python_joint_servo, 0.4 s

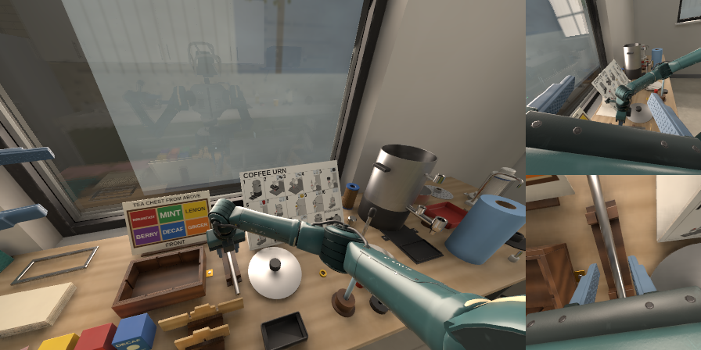R joints 58 8 -70 73 -132 88 52, 524 -6 57, 17 1 -99, 10 -99 1, 44. L joints 31 36 21 111 -68 88 -50, 421 252 449, 33 -94 -7, -89 -28 -37, 110. Torso joints 407. Base. Camera 117 -23 590, 84 -22 -50, -25 -97 0
right.servo_j([1.020, 0.142, -1.226, 1.273, -2.304, 1.529, 0.914])
right.gripper.move(0.044)
left.servo_j([0.544, 0.624, 0.375, 1.945, -1.187, 1.532, -0.879])
left.gripper.move(0.110)
torso.move(0.407)
base.move(0.000, 0.000, 0.000)

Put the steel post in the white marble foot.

right.servo_j([0.995, 0.114, -1.247, 1.178, -2.329, 1.446, 0.884])
